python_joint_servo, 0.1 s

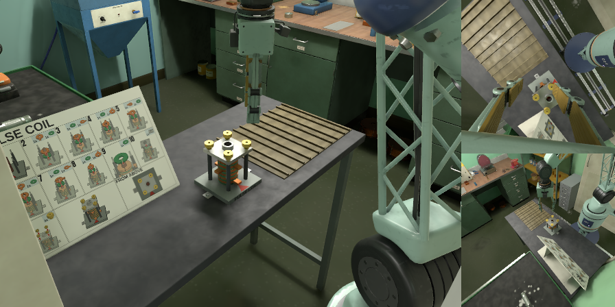R joints 34 12 116 0 51 112, 508 -324 215, 0 1 -100, -55 83 0, 86. Torso joints 15. Base. Camera 57 509 693, 44 -71 -55, -85 -53 0
arm.servo_j([0.598, 0.216, 2.033, 0.007, 0.895, 1.954])
arm.gripper.move(0.086)
torso.move(0.015)
base.move(0.000, 0.000, 0.000)

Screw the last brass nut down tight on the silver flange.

arm.servo_j([0.645, 0.248, 1.928, 0.001, 0.966, 1.909])
arm.gripper.move(0.100)
